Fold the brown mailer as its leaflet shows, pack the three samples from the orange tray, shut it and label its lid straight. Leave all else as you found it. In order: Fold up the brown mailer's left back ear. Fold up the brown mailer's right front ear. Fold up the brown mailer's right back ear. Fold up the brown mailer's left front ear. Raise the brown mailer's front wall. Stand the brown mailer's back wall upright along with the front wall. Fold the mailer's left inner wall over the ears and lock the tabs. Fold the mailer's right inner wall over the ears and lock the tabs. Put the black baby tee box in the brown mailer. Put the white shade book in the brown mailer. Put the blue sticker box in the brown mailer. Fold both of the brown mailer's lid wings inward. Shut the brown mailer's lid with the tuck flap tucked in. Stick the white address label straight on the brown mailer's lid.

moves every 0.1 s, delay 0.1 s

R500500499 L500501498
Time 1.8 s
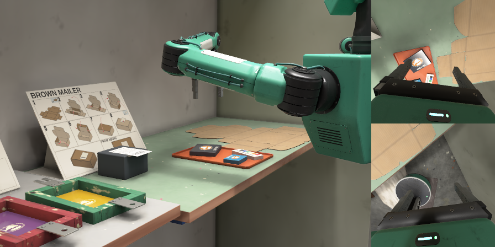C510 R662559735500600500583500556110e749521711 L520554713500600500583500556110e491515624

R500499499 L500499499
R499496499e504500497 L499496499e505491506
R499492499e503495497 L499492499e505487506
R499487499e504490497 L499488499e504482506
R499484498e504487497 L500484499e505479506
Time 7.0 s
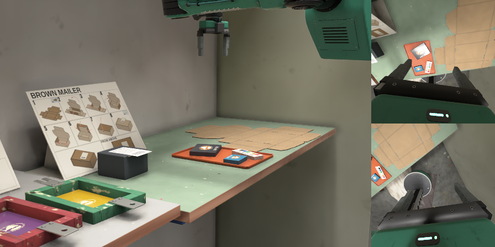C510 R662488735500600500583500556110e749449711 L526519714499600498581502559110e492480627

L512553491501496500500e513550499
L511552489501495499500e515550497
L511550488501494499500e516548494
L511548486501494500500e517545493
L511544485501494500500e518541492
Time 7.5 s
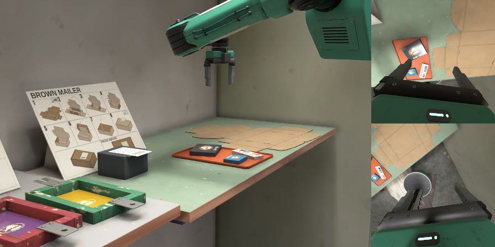C510 R662488735500600500583500556110e749449711 L532546709500600499575501566110e498507622

L510540485501494500500e518537491
L508535486501495500500e518533491
L507531486500495500500e517528492
L505525487500495500500e515522494
R499501499 L504520489500496500500e512517496
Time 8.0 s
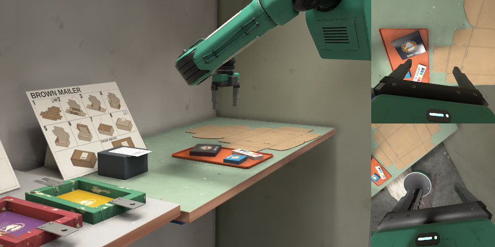C510 R662488735500600500583500556110e749449711 L537564703500600500568500573110e505523615

L503515492500497500500e510512499
L501509495e507506502
L500505497
hold
L500501499
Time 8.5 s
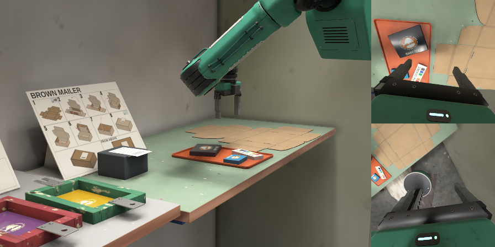C510 R662488735500600500583500556110e749449711 L538571699500600500565500576110e508529611

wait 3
L499501499
L499502499
hold
hold
L499501499
hold
hold
R498501499
R495502498500500501500
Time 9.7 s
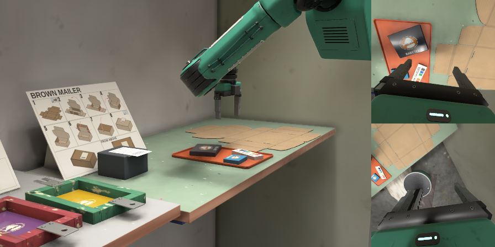C510 R662488735500600500583500556110e749449711 L538571699500600500565500576110e508529611

R492503497499500503500
R488504497498500505500
R485505496497501506500
R482506496496501507500
R479507495496501509500
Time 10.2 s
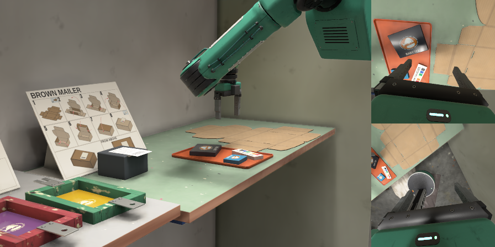C510 R657489734494600497583507555110e748449712 L538571699500600500565500576110e508529611

R475507494495501511500
R472507493495502512500
R470507493494503513500
R468506493493504514500
R465505493492505515500
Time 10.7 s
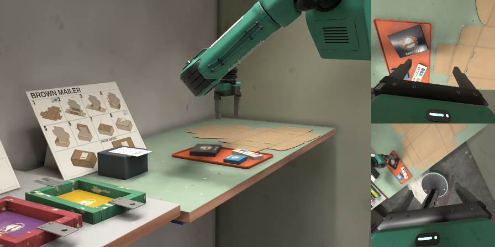C510 R644493731474596488581528551110e746449714 L538571699500600500565500576110e508529611

R463504493491506516500
R462502495490507517500
R461501497490509518500
R461499500490511519500
R461498502489513519500
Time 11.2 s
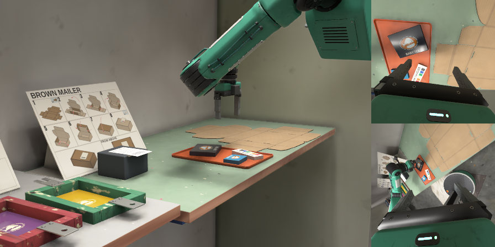C510 R625494729446581478574559534110e743451717 L538571699500600500565500576110e508529611

R462497506488515519500
R463496511487517519500
R466496517487518519500
R470498522487521518500
R475501527487523517500
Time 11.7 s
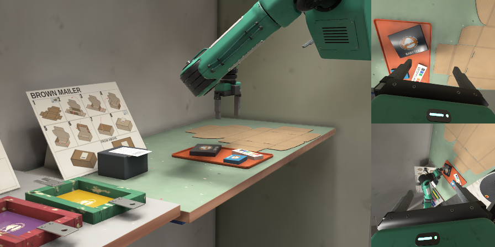C510 R605493734417552482553585499110e739454721 L538571699500600500565500576110e508529611

R480503532487525516500e498510502
R485507537487527515500e499510502
R487507541482530515500
R485502543471532518500
R481497544459535522500e484517512
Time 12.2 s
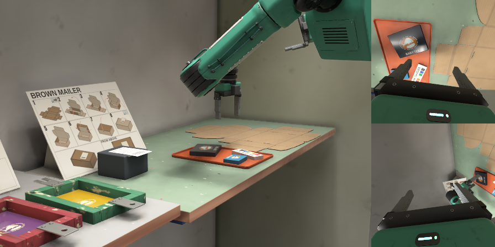C510 R595495752404525515517589458110e734458725 L538571699500600500565500576110e508529611

R481501543451536526500e479520514
R486510541449537528500
R493521538449538529500
R499532532450539529500
R506543523452541528500
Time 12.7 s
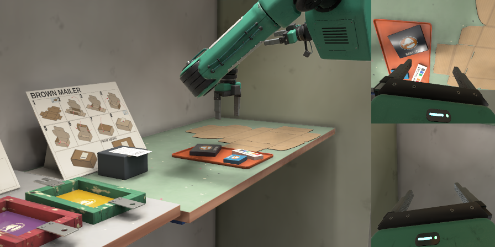C510 R588500777424518563438509422110e717471735 L538571699500600500565500576110e508529611

R511553513454543526500
R513558502456544524500
R506553495461543525500e471536502
R491541495467541527500e466543499
R481535495470541529500e462547495
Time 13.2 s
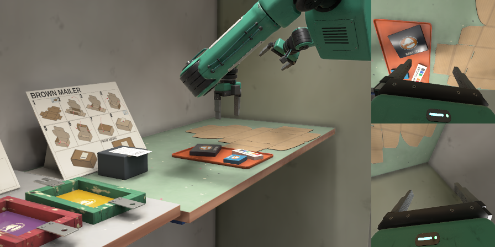C510 R592524781463548579419442497110e703485737 L538571699500600500565500576110e508529611

R480535493473540527500e462547491
R484538492476538522500e465548485
R489542492479534517500e468548480
R494546490481532513500e471547476
R499546487482530510500e475543474
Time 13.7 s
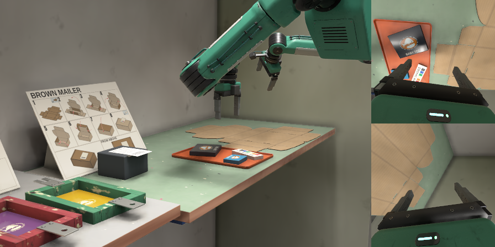C510 R582544778489574566475434571110e681511731 L538571699500600500565500576110e508529611

R502535486483527508500e480535476
R504520489485523508500e486525480
R505511492487519507500e489519483
R506509492487517506500e491516485
R507511490487517505500e492516485
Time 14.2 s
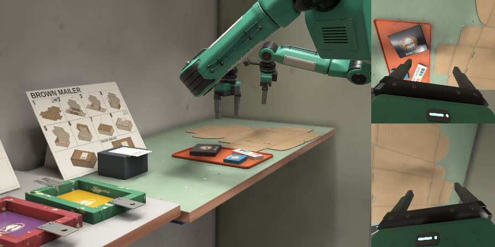C510 R583559773501591542522459589110e669529718 L538571699500600500565500576110e508529611

R508512490488516505500e493515486
R508513490488514504500e495513486
R509513489489512503500e495510488
R508513488490511502500e496509488
R507512489491510502500e496508490
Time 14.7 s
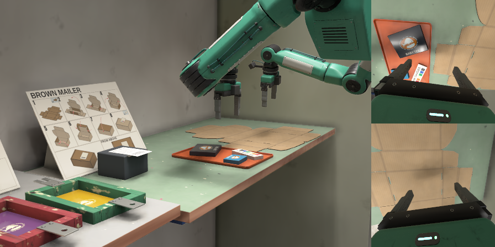C510 R587565768501598519549483586110e664537710 L538571699500600500565500576110e508529611

R506511489491509501500e497507492
R505510491492508501500e498505494
R504508492494506501500e499504495
R504506493496504500500e501503496
R503504495497503500500e501502498
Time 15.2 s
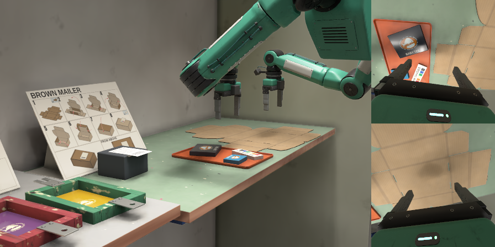C510 R590571764500600503562498578110e661541704 L538571699500600500565500576110e508529611

R501503497
hold
R500500498500500500500
hold
R500500499
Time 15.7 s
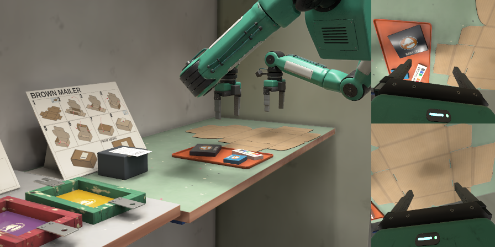C510 R591572763500600500564500577110e660542703 L538571699500600500565500576110e508529611

B501499500
B505493502
B512481506
B521467511
B527457514
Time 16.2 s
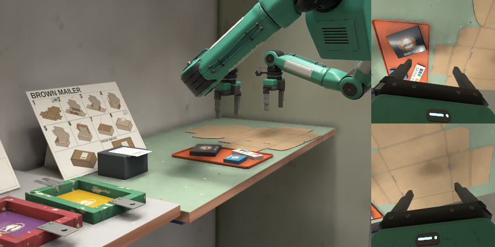C510 R591571766500600501563499577110e661542707 L538571702500600501564500577110e509529614

B530453514
B528454512
B525463512
B517475509
B508490504
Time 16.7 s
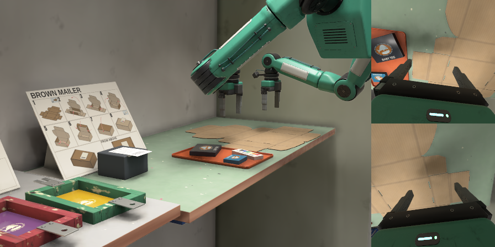C510 R593575794500600498560501580110e667543732 L543573727500600498560502580110e518529630

hold
hold
hold
hold
hold
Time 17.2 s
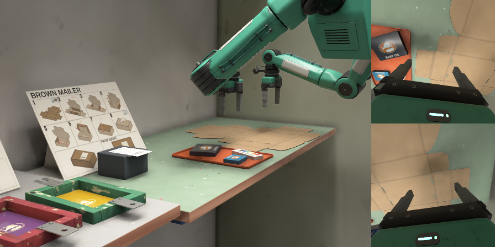C510 R593571789500600501559499581110e668544734 L543571723500600500560500580110e518529631

hold
hold
hold
hold
hold
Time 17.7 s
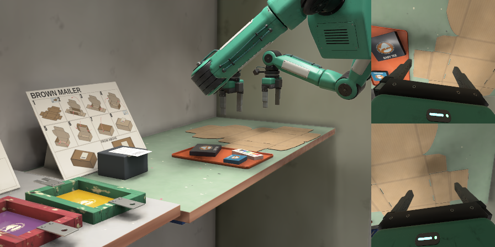C510 R593572791500600500559500581110e668544735 L544571724500600500560500580110e518529632

R500504499500500500460 L501504500500500500460
R498507496500500500460 L499509497500500500460
R493513492500500500460 L497516495500500500460
R488518491500499500460 L494522495500499500460
R484526492500499500460 L491530496500499500460
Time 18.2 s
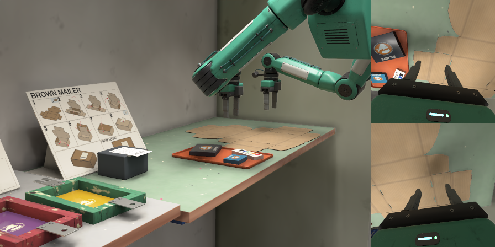C510 R591576790500600500559500581053e667544734 L543576724500600500560501580053e519530631

R482531494500499500460 L488536498501500500460
R481534495500500500476 L486537501501500500476
R482533497 L485535502
R484530497 L487532502
R489526497 L489529501
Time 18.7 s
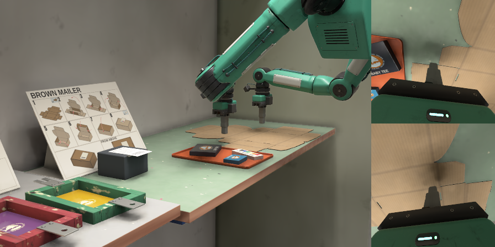C510 R581592788500600499559501581000e660544731 L536594725500600500559500581000e522534629

R494520497 L494523500
R498515498 L497517499
R500510499 L499510499
R500506499 L500506498
L500504499
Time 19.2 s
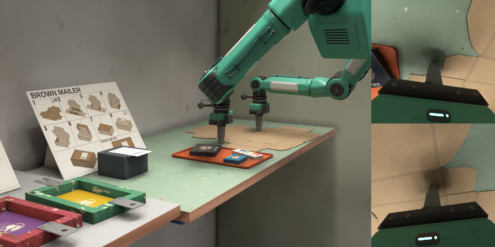C510 R579600788500600500559500581000e657544730 L534603725500600500559500581000e524536630

hold
hold
R500507502 L503503505e506496521
R499508505 L507502510
L508502513
R500508504 L507501511
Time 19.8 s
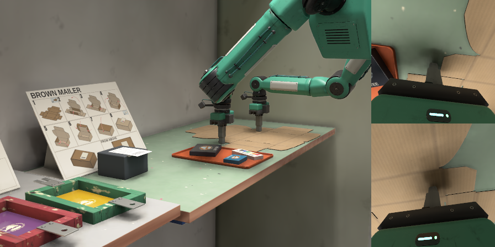C510 R579600788500600500559500581000e656543730 L535603727499600500559500581000e525535632

L505498508
L503494505
L504486504
L506479506
L509475511
